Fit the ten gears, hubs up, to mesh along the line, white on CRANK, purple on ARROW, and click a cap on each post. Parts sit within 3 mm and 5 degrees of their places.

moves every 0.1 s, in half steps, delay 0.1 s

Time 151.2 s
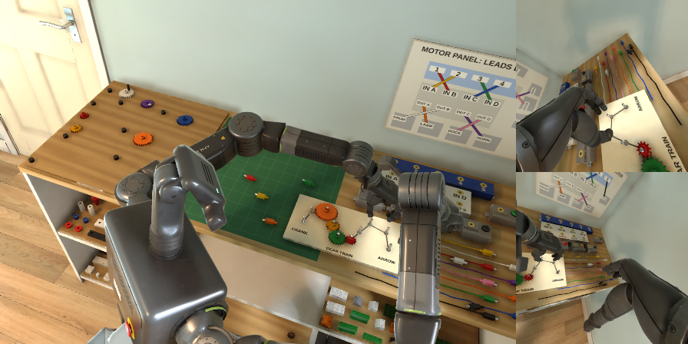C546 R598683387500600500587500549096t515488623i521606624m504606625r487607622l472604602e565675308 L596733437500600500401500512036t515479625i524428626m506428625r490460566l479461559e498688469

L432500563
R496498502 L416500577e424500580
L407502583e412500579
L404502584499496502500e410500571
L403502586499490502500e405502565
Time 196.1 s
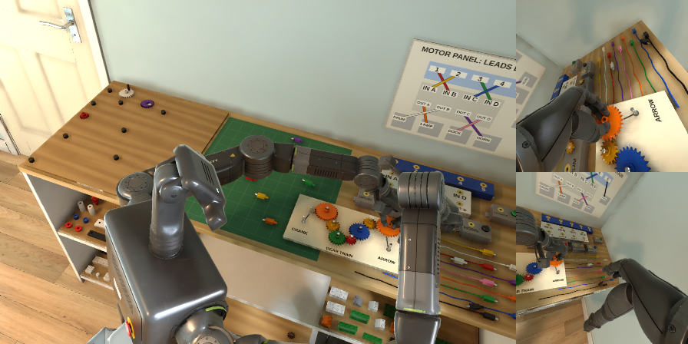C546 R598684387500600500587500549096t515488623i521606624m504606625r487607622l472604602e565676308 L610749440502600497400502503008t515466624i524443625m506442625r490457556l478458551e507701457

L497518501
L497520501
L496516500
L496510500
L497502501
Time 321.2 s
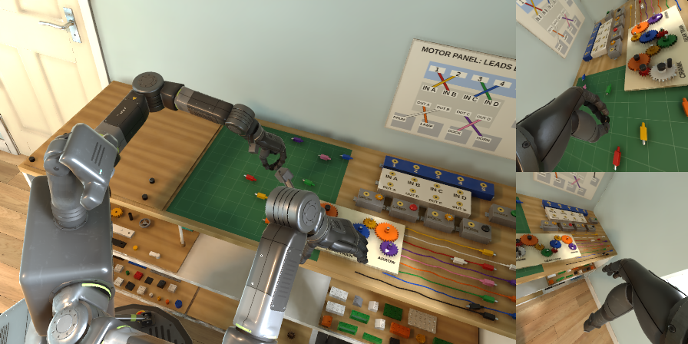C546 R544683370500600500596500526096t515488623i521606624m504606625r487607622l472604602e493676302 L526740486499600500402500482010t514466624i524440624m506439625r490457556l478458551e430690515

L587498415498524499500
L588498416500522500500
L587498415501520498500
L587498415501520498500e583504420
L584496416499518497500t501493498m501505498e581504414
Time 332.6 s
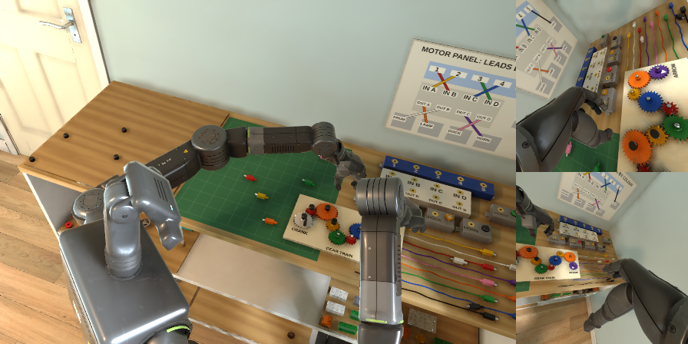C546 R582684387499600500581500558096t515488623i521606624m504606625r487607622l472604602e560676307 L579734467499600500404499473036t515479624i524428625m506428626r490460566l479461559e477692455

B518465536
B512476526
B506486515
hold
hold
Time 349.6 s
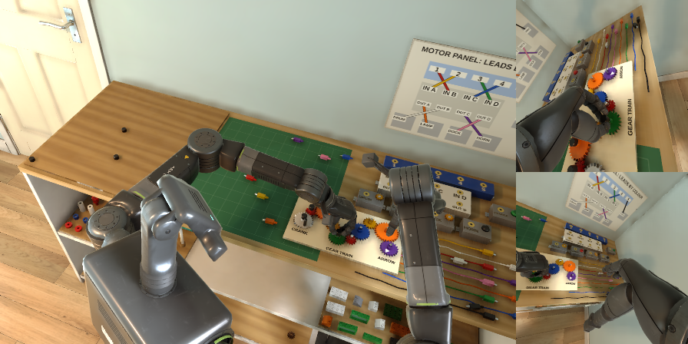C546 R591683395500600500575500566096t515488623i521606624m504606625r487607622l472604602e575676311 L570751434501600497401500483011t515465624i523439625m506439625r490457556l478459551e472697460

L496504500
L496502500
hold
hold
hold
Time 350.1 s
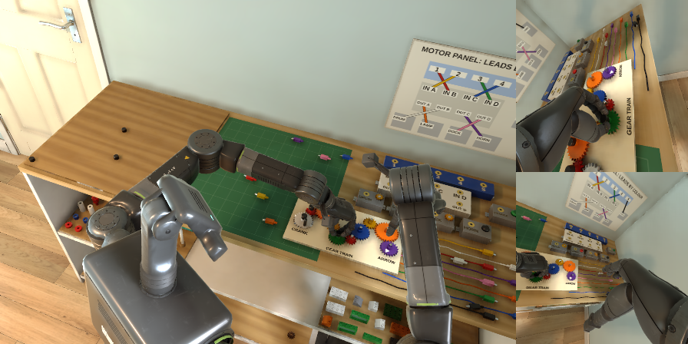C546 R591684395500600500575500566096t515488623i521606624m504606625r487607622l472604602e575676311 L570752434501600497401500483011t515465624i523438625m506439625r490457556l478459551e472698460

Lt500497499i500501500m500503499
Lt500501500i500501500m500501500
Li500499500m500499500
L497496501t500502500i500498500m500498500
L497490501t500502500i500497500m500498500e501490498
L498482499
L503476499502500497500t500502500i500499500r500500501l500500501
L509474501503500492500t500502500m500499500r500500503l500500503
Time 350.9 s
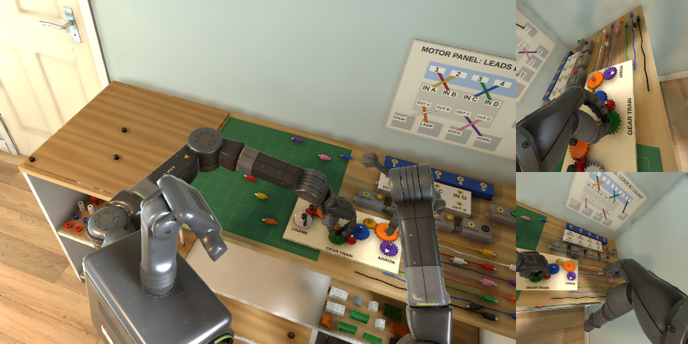C546 R591683395500600500575500566096t515488623i521606624m504606625r487607622l472604602e575676311 L570750434501600497401501483017t515468624i523435626m506436625r490457556l478459551e472696459

L516480505505500489500r500501503l500501503
L520488506506500487500t500502501r500502506l501502505
L516496505506500490500r500502505l500501503
L508502503504500493500r500500504l500500503
L502504501r500500502l500500502
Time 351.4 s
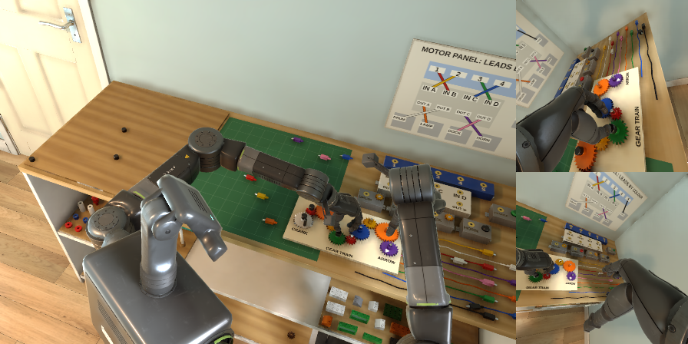C546 R591684395500600500575500566096t515488623i521606624m504606625r487607622l472604602e575676311 L575748435509600502402509483020t514471625i523435626m506436625r490459563l478460557e472696459

L498506499r500500502
L497514501
L497526501t501500500l501500501
L497534501
L499538502
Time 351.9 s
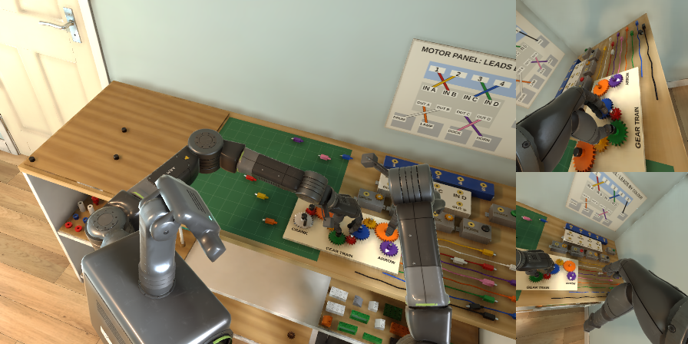C546 R590683394500600500575500566096t515488623i521606624m504606625r487607622l472604602e575676311 L575749435510599502402510484020t514470624i523435626m506436625r490459565l479460559e473697459

L499538502t501501500r500501501l500501501
L499534502
L499516502
L499496502t502502502e497490501
L496490500499500502500t502503502
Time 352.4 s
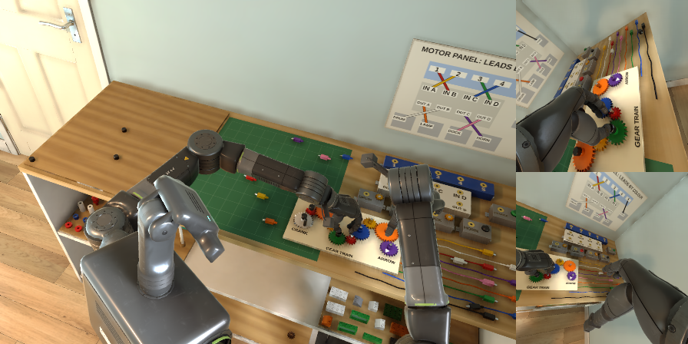C546 R591684395500600500575500566096t515488623i521606624m504606625r487607622l472604602e575677312 L575749435509600502402509484019t515470624i523435626m506436625r490460566l479461560e473697459

L488490497498500506500
L477496495498500511500
L474502493499500513500t499500500
L481514497
L491522499500500504500
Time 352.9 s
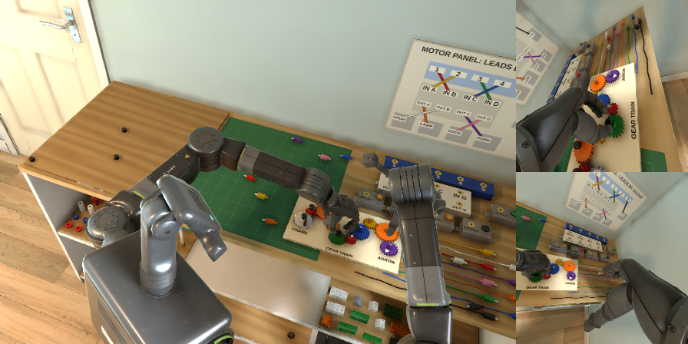C546 R591683395500600500575500566096t515488623i521606624m504606625r487607622l472604602e575676311 L571750434501600500401501484021t515472625i523435626m506436625r490460566l479461560e473695459

L496522500
L497512501t500499500
hold
hold
hold
hold
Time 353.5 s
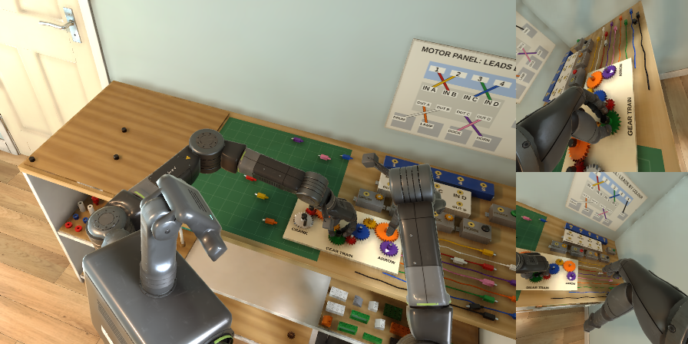C546 R591683395500600500575500566096t515488623i521606624m504606625r487607622l472604602e575676311 L571753434500600500401500483020t515471625i523435626m506436625r490460566l479461560e473697459

Lt500494500i501505500m500505500
hold
Lt500497499i500501500m500501500
Lt500493498i499502499m500502499r500499498l500499499
Lt500497499i500502500m500502500r500499500l501500500
L498496499t500496499i500502500m500502500
L498494499t500491498i499504499m500503499r500500498l500500498
L498492499t501490497m500503498l500500497
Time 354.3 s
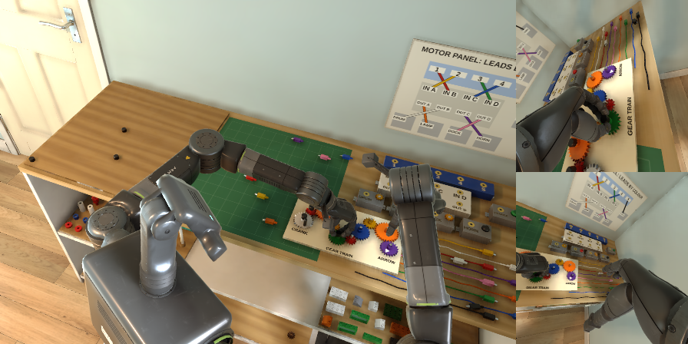C546 R591683395500600500575500566096t515488623i521606624m504606625r487607622l472604602e575676311 L571753434500600500401500483011t515467625i524440626m506440625r490459566l479461559e473697459

L498490499r500500497l501500497
Lt501492498r500500497l501499497
Lr500500497
Li500504499r500500497l500500498
Lm500503499r500500497l500500498
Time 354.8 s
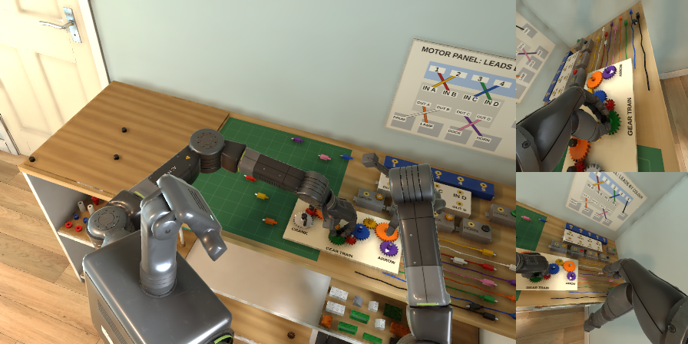C546 R591683395500600500575500566096t515488623i521606624m504606625r487607622l472604602e575676311 L571752434500600500401500483011t515467625i523440625m506440625r490460561l479460555e473697459

Lt500494498i500502499m500502499r500500498
L497494501t500498500i499500500m500501500r500500501l500499500
L497494501t500501500i499499500m500499500l500500501
L497488501t500501500i500498500m500498500
L497482501t500501500i500497500m500498500
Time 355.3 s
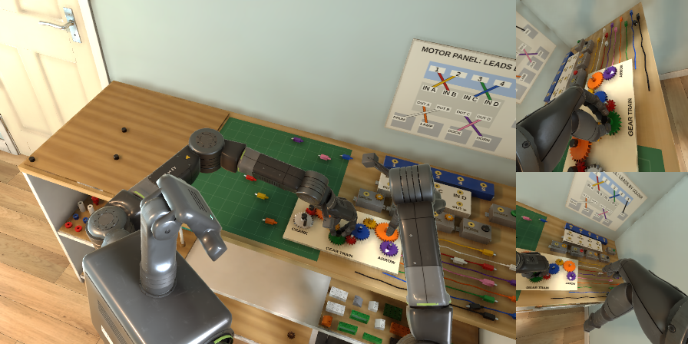C546 R591683395500600500575500566096t515488623i521606624m504606625r487607622l472604602e575676311 L571751434500600500401500483014t515469625i523439625m506439625r490460560l479460554e473696459

L497464501t500502500i500497500m500497500
L492450505t500506500i500494500m500494500r500500502l500500502
L467446526t500511499i500490500m500489500r500500503l501501502e466470521
L437456555t500509499m500492500r500499503l501501503e438474539
L415472574r500500502e413486552
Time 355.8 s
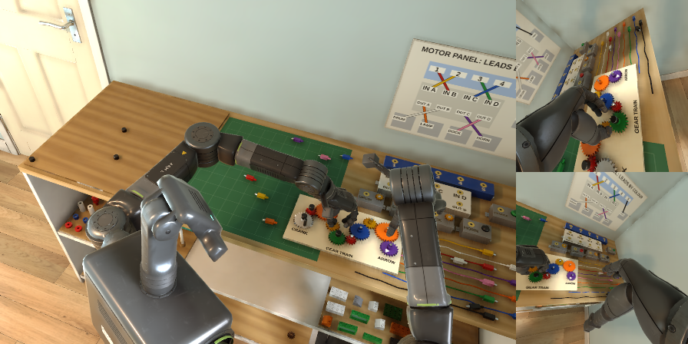C546 R591684394500600500575500566096t515488623i521606624m504606625r487607622l472604602e575676311 L566741439500600500401500483034t515478624i523429625m506429625r491460563l479461557e466691462

L408488579t500501500r499500502l500500502e408498548
L407498581
L405498582r500500502l500500502
L405500579499494502500r500500501
L403498578499488502500
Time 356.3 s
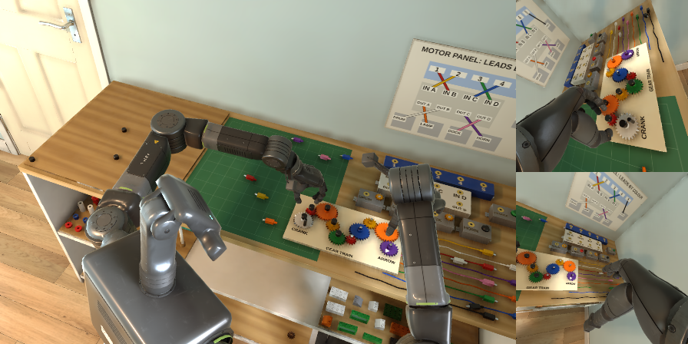C546 R591683395500600500575500566096t515488623i521606624m504606625r487607622l472604602e575676311 L543740459501600500402501482036t515479624i523427625m506428625r490460566l479461559e442692473

L403498578500482500500e402502516
L401498577500478500500
L401498575500474500500
L400498572501472503500
L399498571501472503500
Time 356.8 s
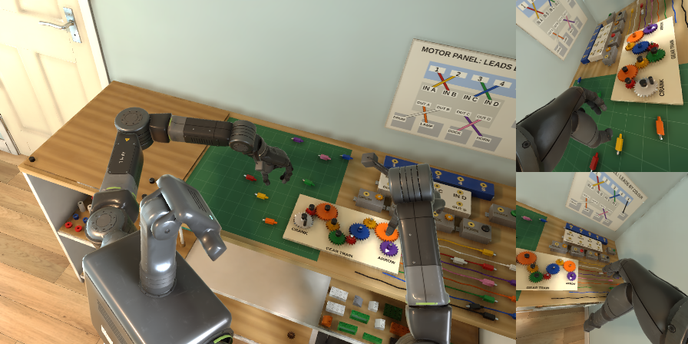C546 R591683395500600500575500566096t515488623i521606624m504606625r487607622l472604602e575676311 L519740477501600500407500464036t515479624i523427625m506428625r490460566l479461560e417694475

L399498571500470500500e410508488
L398498568500470500500e409504483
L395498566500468500500
L393496560502466501500
L393498558499466502500
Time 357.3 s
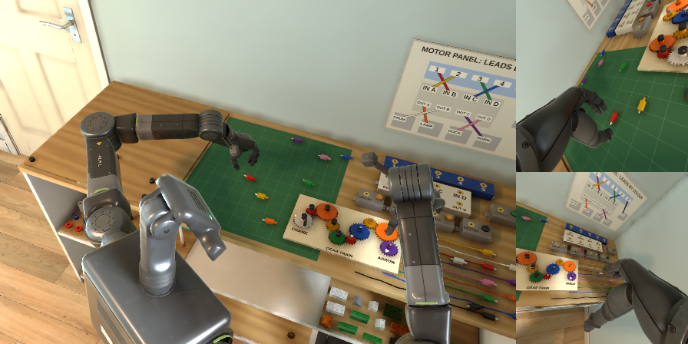C546 R591683395500600500575500566096t515488623i521606624m504606625r487607622l472604602e575676311 L493740494501600500419501441036t515479624i523427625m506428625r490460566l479461560e395696470

L392498555499466502500
L389498553500464500500
L387498547502464501500
L387496544502464501500
L384496541501462503500
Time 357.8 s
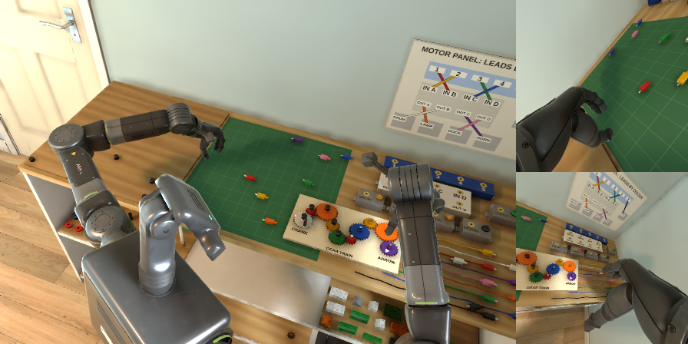C546 R591683395500600500575500566096t515488623i521606624m504606625r487607622l472604602e575676311 L466740506501600500441500420036t515479624i523427625m506428625r490460566l479461560e377700461

L384498538499462502500
L383498532500462500500
L382498530500462500500e446518454
L380498526500462500500e452520453
L379496523502462501500e456520453
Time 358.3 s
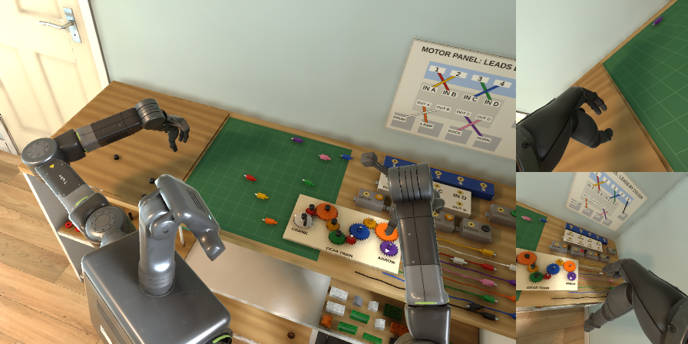C546 R591684395500600500575500566096t515488623i521606624m504606625r487607622l472604602e575677312 L437740515501600500469500405036t515479624i523427625m506428625r490460566l479461560e363704449

L379496516502462501500e458520450
L377496512502462501500e463518450
L376498509499462502500e466520453
L379496509499464502500
L379498504500464500500
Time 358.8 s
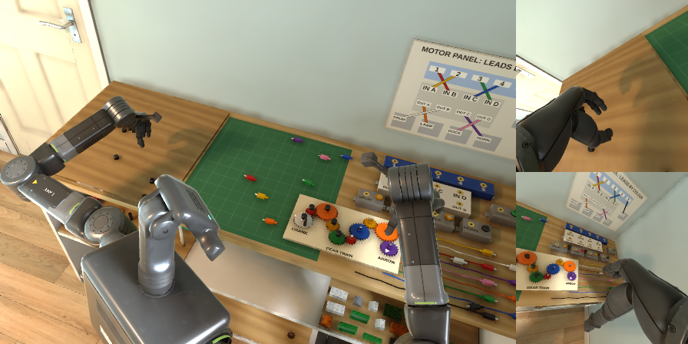C546 R591683395500600500575500566096t515488623i521606624m504606625r487607622l472604602e575676312 L407740518500600500501500400036t515479624i523427625m506428625r490460566l479461560e354709437

L377498500500464500500
L377498496500466500500
L377496496501468503500e481512459
L377496493501468503500e482514458
L378496491500468500500e484508462
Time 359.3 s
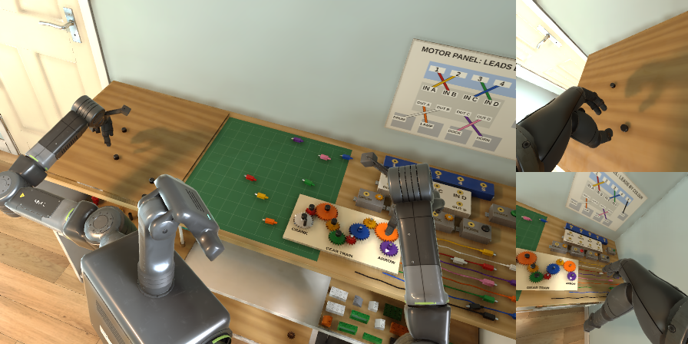C546 R590683395500600500575500566096t515488623i521606624m504606625r487607622l472604602e575676311 L377740518500600500529500404036t515479624i523427625m506428625r490460566l479461560e349712426

L377498489500470500500e486504465
L380498488500472500500e489506469
L379498485502472501500e492506476
L382496485502474501500e492502476
L379498482501476503500e493498481
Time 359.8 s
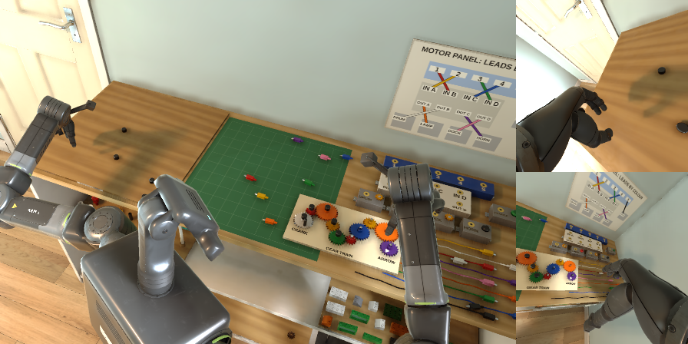C546 R590683395500600500575500566096t515488623i521606624m504606625r487607622l472604602e575676311 L347740515501600500551500414036t515479624i523427625m506428625r490460566l479461560e346713418

L380498484499480502500e495498485
L383508483500486500500e497504486
L392516484500492500500
L414532486
L440542490
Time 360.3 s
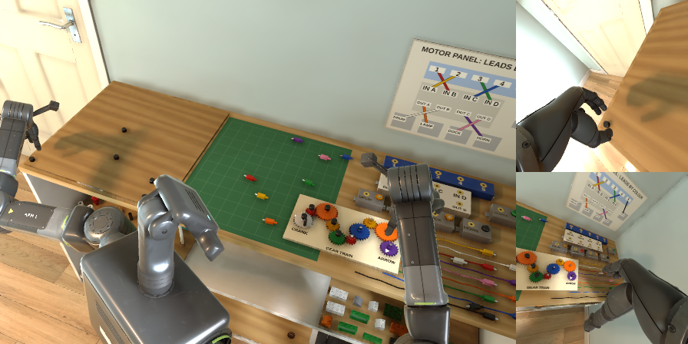C546 R590683395500600500575500566096t515488623i521606624m504606625r487607622l472604602e575676311 L320744511501600499560499420036t515479624i523427625m506428625r490460566l479461560e345713415

L467546493
L483540497
L495528497
L499520497
L501514498
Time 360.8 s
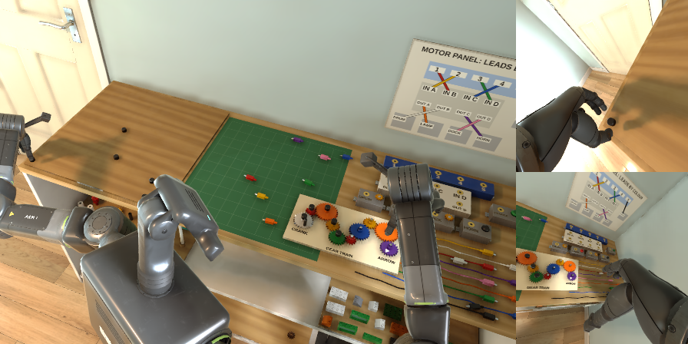C546 R590683395500600500575500566096t515488623i521606624m504606625r487607622l472604602e575676311 L315753510501600500560499420036t515479624i523427625m506428625r490460566l479461560e345716414

L503510499
hold
hold
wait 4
L504498498
hold
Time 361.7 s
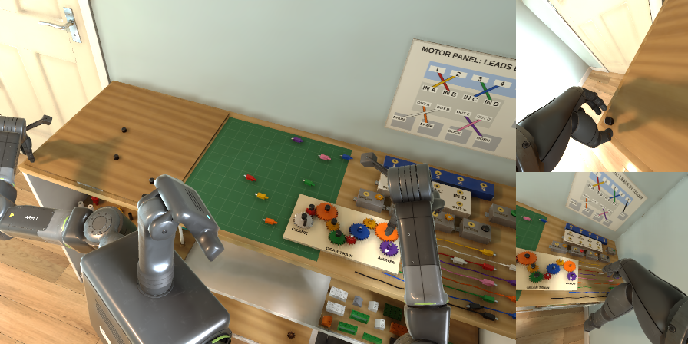C546 R590683395500600500575500566096t515488623i521606624m504606625r487607622l472604602e575676311 L315755510500600500560499420036t515479624i523427625m506428625r490460566l479461560e345717414

hold
L503496499
hold
L503498499t500498500i501502500m500502500
L502506501t500492500i501508500m500508500
L502516501t500488500i500512500m500512500
L502520501t500496500i500504500m500503500
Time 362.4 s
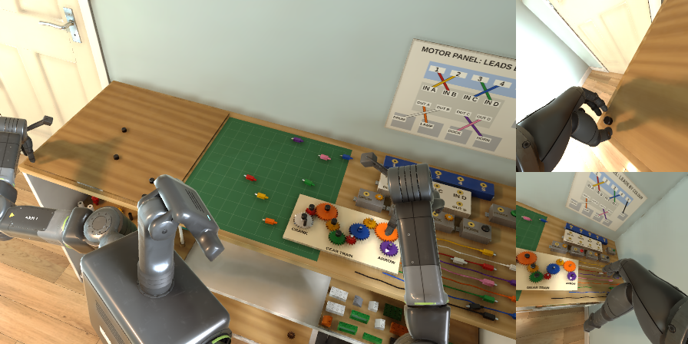C546 R590683395500600500575500566096t515488623i521606624m504606625r487607622l472604602e575676311 L315757510500600499560499420022t515472624i524434626m506435625r490460566l479461560e345717414

L502516501t501494499i499503499m500502499r500500499l500500499
L501508498t500498500i500504500m500504500r500501500l500499500
Lt500497500m500505500r500500501l500499500
Lt500499500i500502500m500501500l500500501
Lt500496499m500501499r500500499l500500499
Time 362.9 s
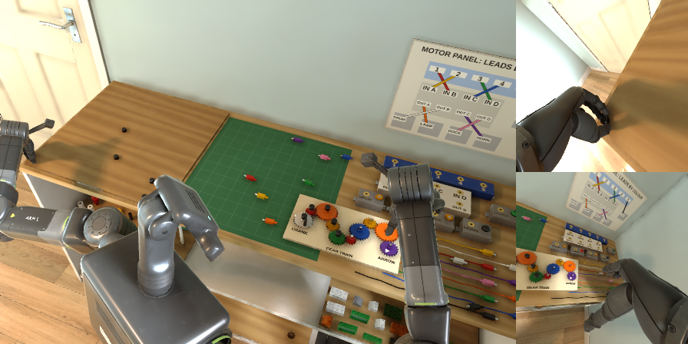C546 R590683395500600500575500566096t515488623i521606624m504606625r487607622l472604602e575676311 L315759510500600500560500420014t515468624i524440626m506439625r490460567l479461560e345718414

Lt501491497i499502498m500503498r500500497l500500497
Li500502499l501500497
Li500503499r500500497l501499497
Lt500494499m500504499r500500497
Lr500500497l501500498
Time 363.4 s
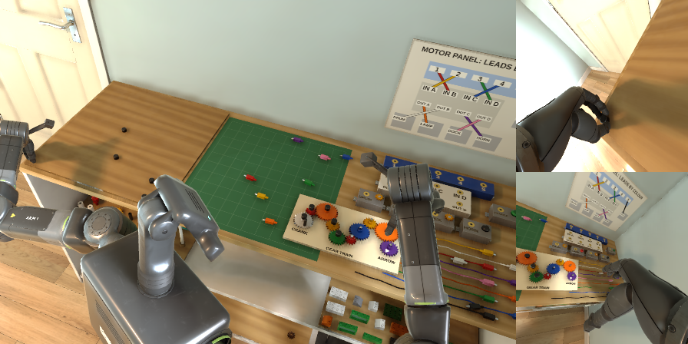C546 R590683395500600500575500566096t515488623i521606624m504606625r487607622l472604602e575676312 L315759510500600500560499420011t516466623i524440625m506439625r490460562l479460556e345718414

L501492498r500500497l500500498
L501482498
L506458502502502501500t500493498m500505498r500499497l500500498
L518430502502506501500e498486506
L540416504500512500500r500499498l500499498
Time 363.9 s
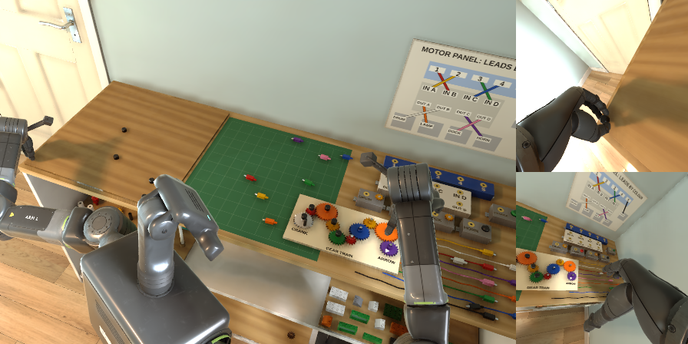C546 R590683395500600500575500566096t515488623i521606624m504606625r487607622l472604602e575676311 L316752510500600500559500419011t516466624i524440625m506440625r490459558l479460553e345716414

L570420506500516500500
L595440510500518500500r500499499
L613468512500520500500
L622488513500522500500
L625498512500524500500r499499499l500499499
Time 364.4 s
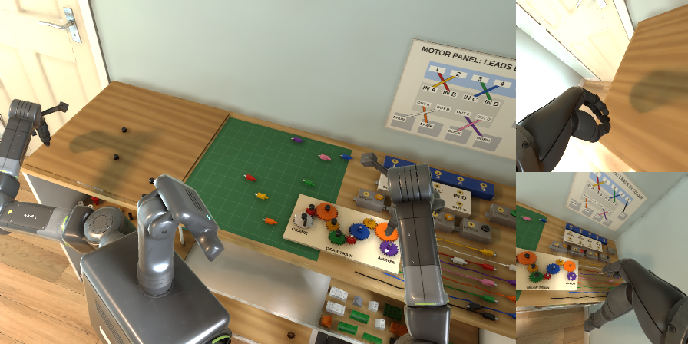C546 R590683395500600500575500566096t515488623i521606624m504606625r487607622l472604602e575676311 L339740513500600500546500411011t516466624i524440625m506440625r490458557l478459552e345713415

L626498511498524499500e508506521
L624498510498524499500
L627498509500526500500
L625496508500528500500
L624498505500528500500
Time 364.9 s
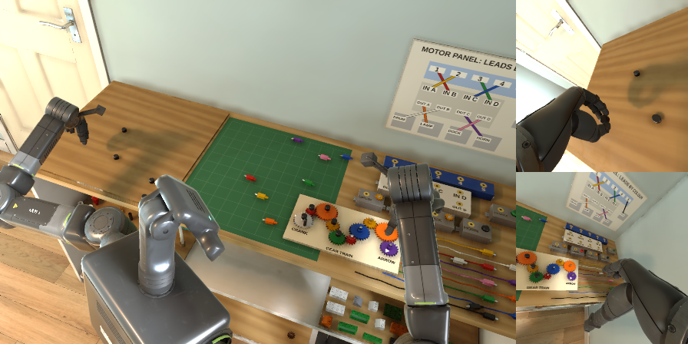C546 R590683395500600500575500566096t515488623i521606624m504606625r487607622l472604602e575677312 L369740516499600500526500403011t516466624i524440625m506440625r490458556l478458551e347713422

L624498502499528497500e517498541
L625498501499528497500
L625496501501530498500
L624496498500530500500
L625496494500532500500
